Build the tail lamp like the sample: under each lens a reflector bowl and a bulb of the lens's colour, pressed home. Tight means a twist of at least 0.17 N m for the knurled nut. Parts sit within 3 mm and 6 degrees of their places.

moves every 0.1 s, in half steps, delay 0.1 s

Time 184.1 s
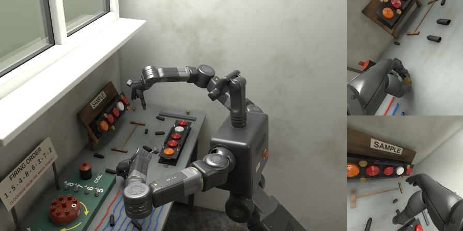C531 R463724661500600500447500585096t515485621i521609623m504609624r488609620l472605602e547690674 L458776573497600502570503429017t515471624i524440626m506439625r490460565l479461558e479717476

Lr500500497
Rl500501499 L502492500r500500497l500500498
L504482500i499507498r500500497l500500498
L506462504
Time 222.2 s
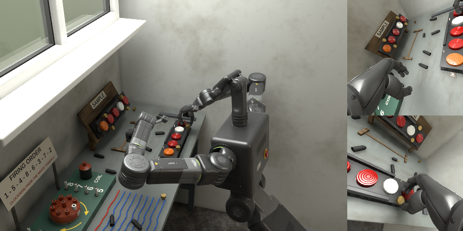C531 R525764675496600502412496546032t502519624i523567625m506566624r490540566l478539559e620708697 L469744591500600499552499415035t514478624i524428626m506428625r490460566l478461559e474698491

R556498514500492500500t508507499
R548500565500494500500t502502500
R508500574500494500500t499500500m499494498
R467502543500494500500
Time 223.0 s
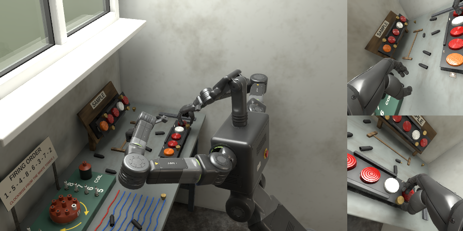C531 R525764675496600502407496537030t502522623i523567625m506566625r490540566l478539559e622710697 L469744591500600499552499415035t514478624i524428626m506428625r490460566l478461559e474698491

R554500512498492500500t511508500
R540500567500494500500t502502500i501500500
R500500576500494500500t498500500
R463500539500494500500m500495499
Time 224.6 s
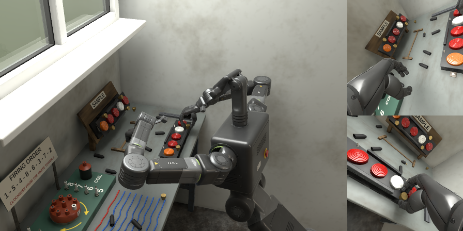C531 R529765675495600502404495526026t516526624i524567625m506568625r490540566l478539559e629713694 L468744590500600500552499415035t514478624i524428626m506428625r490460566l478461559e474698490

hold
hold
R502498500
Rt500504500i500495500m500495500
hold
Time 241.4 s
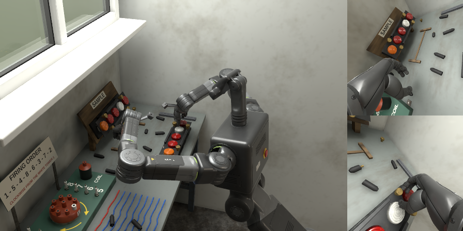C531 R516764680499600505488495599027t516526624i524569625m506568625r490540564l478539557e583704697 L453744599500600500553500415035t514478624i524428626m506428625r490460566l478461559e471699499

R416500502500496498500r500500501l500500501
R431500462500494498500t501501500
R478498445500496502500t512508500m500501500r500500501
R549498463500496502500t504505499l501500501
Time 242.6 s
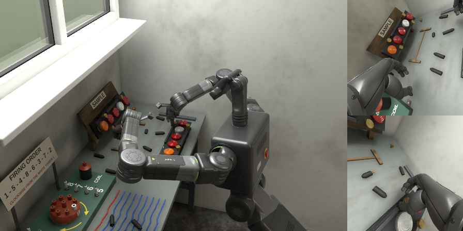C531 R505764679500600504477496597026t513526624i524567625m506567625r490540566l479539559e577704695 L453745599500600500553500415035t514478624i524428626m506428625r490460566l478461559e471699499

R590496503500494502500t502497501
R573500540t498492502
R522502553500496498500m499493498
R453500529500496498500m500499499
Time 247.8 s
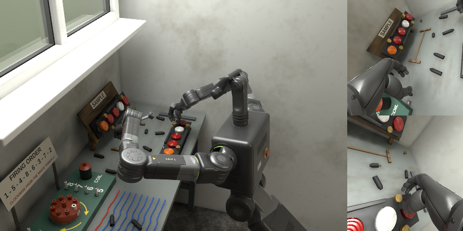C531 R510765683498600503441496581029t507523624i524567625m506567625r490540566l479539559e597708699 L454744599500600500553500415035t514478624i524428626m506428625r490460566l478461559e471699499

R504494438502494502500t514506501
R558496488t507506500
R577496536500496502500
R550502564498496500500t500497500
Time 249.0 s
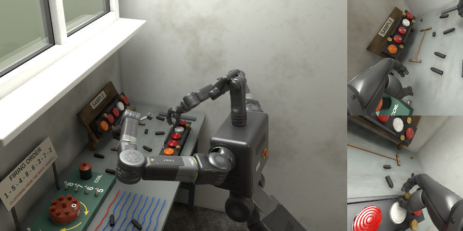C531 R511764676497600504432495574026t518530623i524567625m508574627r490540566l479539559e594707699 L452745598500600500553500415035t514478624i524428626m506428625r490460566l478461559e471699499

R496504556500496498500t498496501m499493498
R446500504500496500500t498498501m500498500
R429500458500496500500
R471500455t500502500
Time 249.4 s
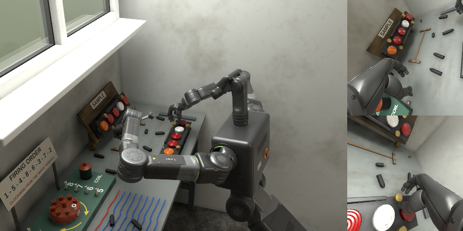C531 R509765683498600503431496572030t509522625i524567625m506567625r490540566l479539559e600708699 L454744599500600500553500415035t514478624i524428626m506428625r490460566l478461559e471699499

R519500479t512508500
R536500501t507508499
Rt502503499
hold
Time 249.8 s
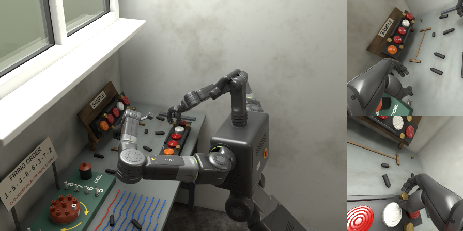C531 R510765679497600503430496571024t517528624i524567625m506567625r490540566l479539559e598708699 L453744599500600500553500415035t514478624i524428626m506428625r490460566l478461559e471699499

Rt498498500
R500498498
Rt499503500i500496500m500495500
hold
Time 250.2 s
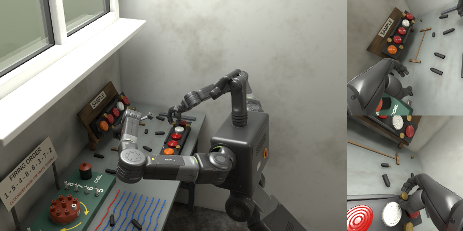C531 R510766679497600503430496571024t515527624i524567625m506567625r490540566l479539559e599708699 L453745599500600500553500415035t514478624i524428626m506428625r490460566l478461559e471699499

Rt500504500i500495500m500495500
Rt500498500i500495500m500500499
Ri500497500m500500499
Rt501512497i499495498m500493497r500500499l500500499
Rt502523493i498491496m499488496r500500497l500500497
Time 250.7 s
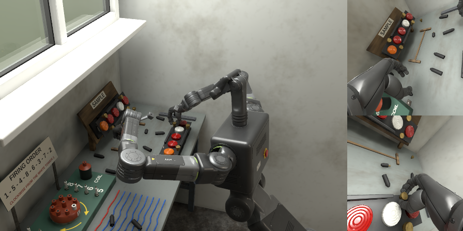C531 R511765680497600503430496571020t515528624i524562626m506564625r490540566l479539559e599708699 L453745599500600500553500415035t514478624i524428626m506428625r490460566l478461559e471699499

Rt501520494
R502498498500512500500t501522492i498490496m499488495r500500497l501500497
R502498500500534500500r500500497
R502496500500550500500t502523491i498489496m500487494l501501498
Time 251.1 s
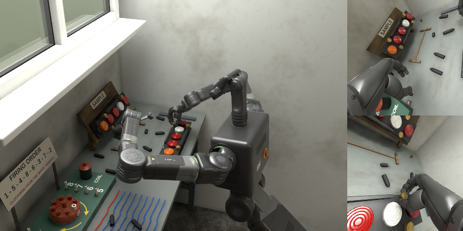C531 R511766679497600503434496575015t515531624i523561625m506563625r490540562l479539556e598708699 L453744599500600500553500415035t514478624i524428626m506428625r490460566l478461559e471699499

R502496500500556500500t503526490i498488496m500485494r500500497l500500498
R502496500502558500500t506529488i498487495m499483492l500500498e436490490
R502496500502558500500t508530487i497486495m498482492r500501497l500500498
R504496500500558500500i497487495m498482491l500501498
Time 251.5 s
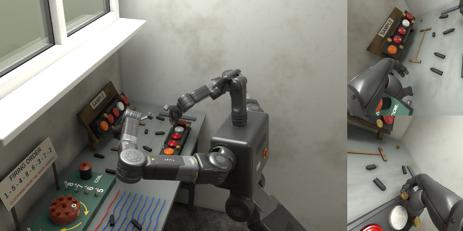C531 R510766679498600504467495594014t511532623i524559624m506563625r490540559l479540553e586707698 L453745599500600500553500415035t514478624i524428626m506428625r490460566l478461559e471699499

R504496500500558500500t510530487r500501498e444494484
R504498500500558500500e443476478
R504496500500558498500e447464476
R504496498500550498500t511530487r500501499l500501499e457468479
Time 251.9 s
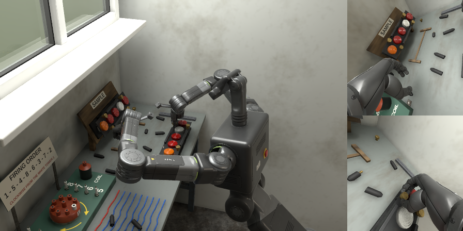C531 R510766679500600505506495600014t511532623i524560625m504562625r490541557l478541552e575704694 L453744599500600500553500415035t514478624i524428626m506428625r490460566l478461559e471699499

R504496498500536498500e468478483
R506496498500526500500
R506496498500522500500i497486494r499502499e484484490
R506496498500520500500
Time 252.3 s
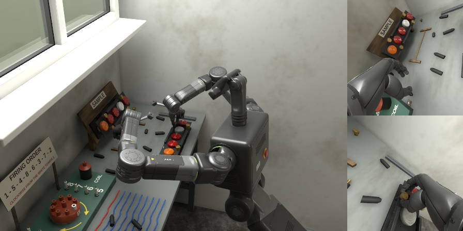C531 R510766680501600505530495595013t511532623i524560625m504562625r490542556l478542551e568700691 L453745599500600500553500415035t514478624i524428626m506428625r490460566l478461559e471698499

R502498498500498500500e498504500
Rt512530487
hold
hold
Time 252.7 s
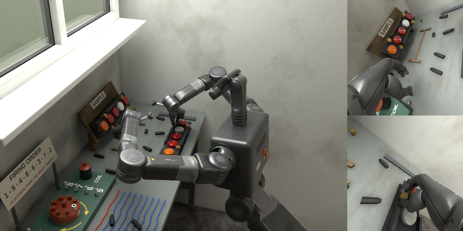C531 R510766680501600505530495595014t512532623i524560625m504562625r490543556l478542551e568699690 L453745599500600500553500415035t514478624i524428626m506428625r490460566l478461559e471699499

hold
Rt510524491i497488496m501486494
Rt504510498i499495499m501494498
R502496498t500499500i500501500m499500500e500490498
Rt500499500m499501500e500490498
Rt500499499i500502499m499502499
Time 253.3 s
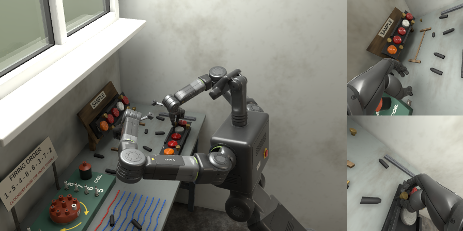C531 R510765680501600505530495595016t511531624i524561625m505563625r490543556l478542551e568699690 L453745599500600500553500415035t514478624i524428626m506428625r490460566l478461559e471699499

Rt500499500i500502500
Rt501495500i500505500m500505500r500499501l500500501
Rt502492500i499509500m501507500r500498504l500498504
Rt503494500i499507500m502505500l501497504
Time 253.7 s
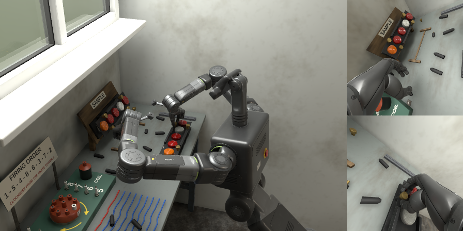C531 R510765679501600505531495595022t511528624i525565625m504566625r490543556l478542551e568698690 L453745599500600500553500415035t514478624i524428626m506428625r490460566l478461559e471698499

Rr500499506l500499504
Rt502498501l501500502
R502496500t502497501r500500504l501500502
R502492498t502497501e498486496
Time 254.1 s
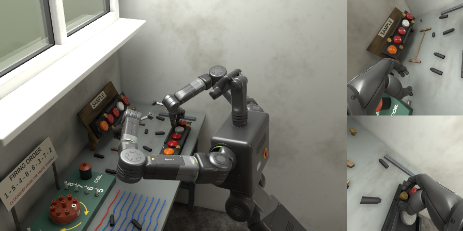C531 R510765679501600505531495595032t514524623i524571625m506571625r490541562l478540556e568698690 L453745599500600500553500415035t514478624i524428626m506428625r490460566l478461559e471698499

R502482498t502497501r500500502l500500502e498472492
R500470498r500500502l500500502e500468492
R502452500496500502500t500499500e512460492
R502436500494500502500t499501500r500499501l501500501e520452493
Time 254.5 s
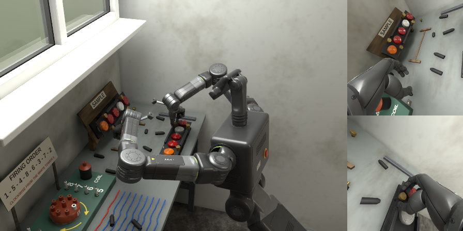C531 R510762679501600505530495595035t516521625i524571625m506571625r490541565l478539558e568694689 L453745599500600500553500415035t514478624i524428626m506428625r490460566l478461559e471699499

R502440500494500502500l501500501e518454491
R502458500494500500500e512468492
R502476500e508482496
R502490500e500496498
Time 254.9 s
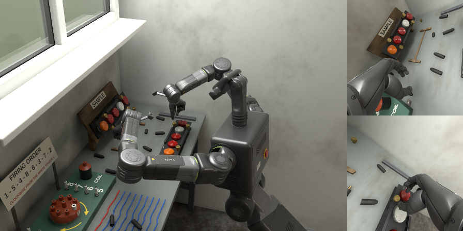C531 R510752679500600500530500595034t515522625i524571625m506571625r490540566l479539559e571685687 L453744599500600500553500415035t514478624i524428626m506428625r490460566l478461559e471699499

hold
hold
hold
B503498500
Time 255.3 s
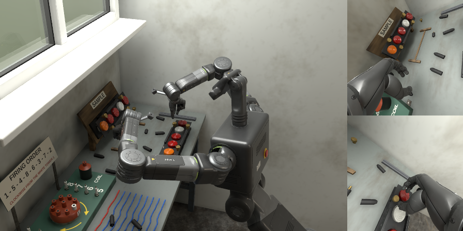C531 R510751679500600500530500595034t515522625i524571625m506571625r490540566l479539559e572685687 L453745599500600500553500415035t514478624i524428626m506428625r490460566l478461559e471699499

B511490500
B522478500
B532468500
B536465500
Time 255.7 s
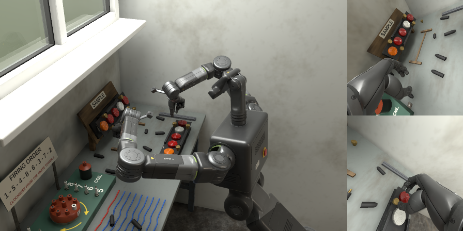C531 R509750683500600501530499595034t515522625i524571625m506571625r490540566l479539559e570685693 L452744603500600501553501415035t514478624i524428626m506428625r490460566l478461559e469699505

B535467500
B526475500
B513488500
R506488484502500502500
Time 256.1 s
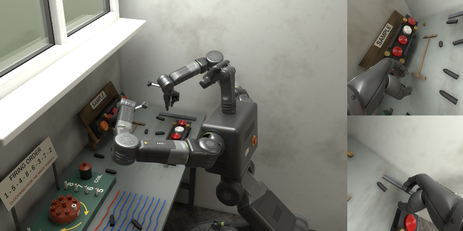C531 R502752705501600499530501595034t515522625i524571625m506571625r490540566l479539559e564685712 L445745625500600499553499415035t514478624i524428626m506428625r490460566l478461559e463699523

hold
hold
hold
R498506510
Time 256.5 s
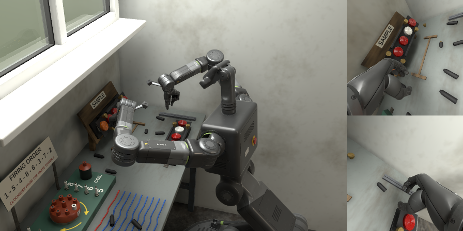C531 R503750703500600500530500595034t515522625i524571625m506571625r490540566l479539559e564684712 L445744622500600501553501415035t514478624i524428626m506428625r490460566l478461559e463699523

hold
hold
hold
hold
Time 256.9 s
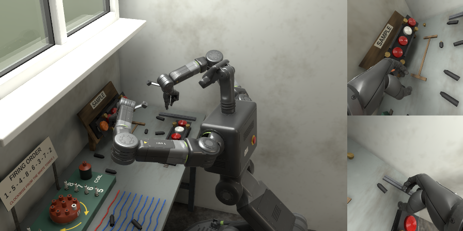C531 R502751705500600500531500595034t515522625i524571625m506571625r490540566l479539559e564685712 L445745624500600500553500415035t514478624i524428626m506428625r490460566l478461559e463699524

hold
R492502506500494500500t500498500i500503501m500503501 L492498494
R482506513500484500500 L482498485
R465510523500474500500t500498500i500502500 L463498473
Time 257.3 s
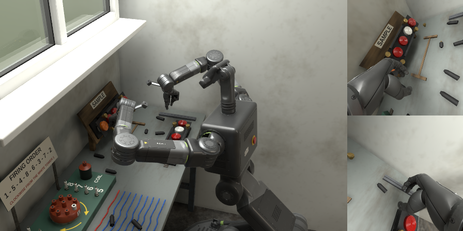C531 R502751705500600500529500596035t515522625i524572625m506572625r490540566l479539559e564685712 L445744624500600500553500415035t514478624i524428626m506428625r490460566l478461559e463699524

R455512531500466500500 L447498460
R449514537500462500500 L430498448
R449516539500460502500 L420498440
R447516538500460502500 L414498437e507512474
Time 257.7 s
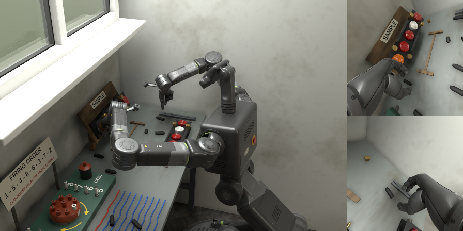C531 R493754710501600499508501600039t515520625i524574625m506574626r490540566l479539559e563687713 L434744616500600500553500415035t514478624i524428626m506428625r490460566l478461559e464701519

R447514536502460502500 L416496437e507508478
R447514536502460502500 L426496446e504508486
R449516537500460502500 L437500452e500512494
R447516538500460502500 L455498467e500506498
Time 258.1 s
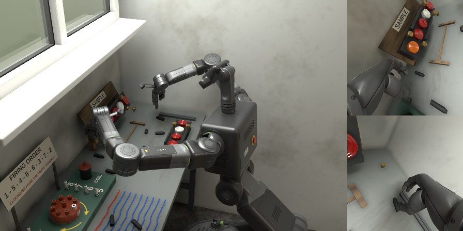C531 R482758718501600500480500598039t515520625i524574625m506574626r490540566l479539559e562691714 L417744604500600500553500415035t514478624i524428626m506428625r490460566l478461559e465704514

R449516537500460502500 L473498479
R447514536500460502500 L488494492
R449514537500460502500
R447516536500460502500
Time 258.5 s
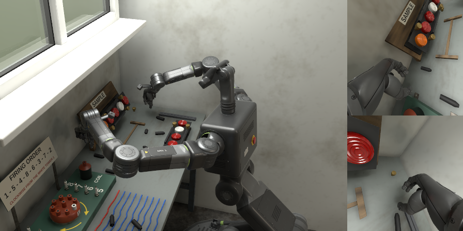C531 R471761726501600499454501589039t515520625i524574625m506574626r490540566l479539559e560695715 L410745599500600500553500415035t514478624i524428626m506428625r490460566l478461559e465705513

R449516537500460502500
R447516536502460502500
R447516536500460502500
R447518534500460502500
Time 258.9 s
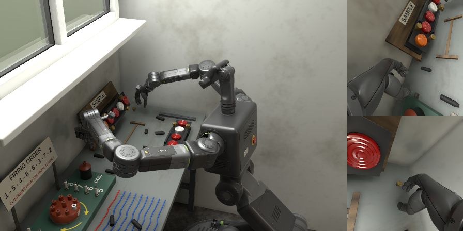C531 R460765733501600500431501572039t515520625i524574625m506574626r490540566l479539559e555701714 L410744599500600500553500415035t514478624i524428626m506428625r490460566l478461559e465705513

R451518533500462502500
R461516527500472502500
R473512519500484502500 L502498498
R488506508
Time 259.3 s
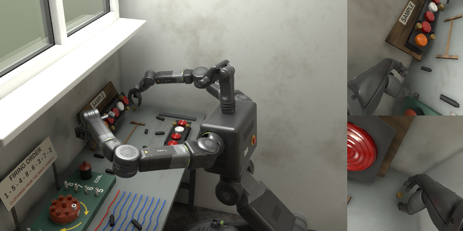C531 R450769740501600500415501553039t515520625i524574625m506574626r490540566l479539559e547710710 L410745599500600500553500415035t514478624i524428626m506428625r490460566l478461559e465705513

hold
hold
hold
hold
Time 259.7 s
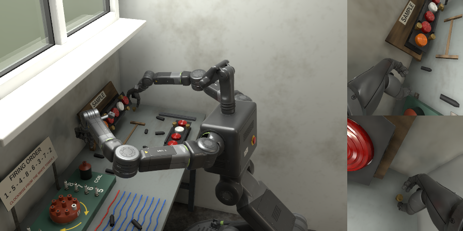C531 R448770741500600500414500550039t515520625i524574625m506574626r490540566l479539559e545712709 L410744599500600500553500415035t514478624i524428626m506428625r490460566l478461559e465705513

hold
hold
R504498500
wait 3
R504508498502500504500t500506500i500496500m500494500
R504518498504500508500
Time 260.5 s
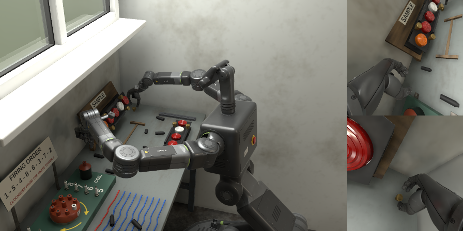C531 R448770742500600500414500550039t515520625i524574625m506574626r490540566l479539559e545712709 L410745599500600500553500415035t514478624i524428626m506428625r490460566l478461559e465705513

R506526498504500506500t500506499i500496500m500494499
R504526498t500505499i500496500m500494499
R502518498502500502500t500504500i500496500m500495500
R502510498i500496500m500495500
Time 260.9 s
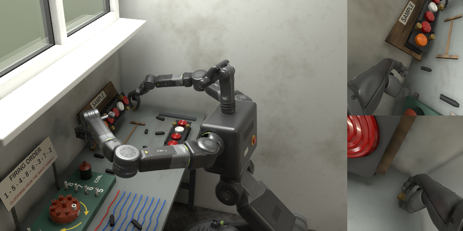C531 R448775741497600502414496550025t515527624i524569625m506566625r490540566l479539559e547713710 L410745599500600500553500415035t514478624i524428626m506428625r490460566l478461559e465705513

Rt500503500i500496500m500495500
Rt500504500i500496500m501500500
Rt500499500i500495500
Ri500495500
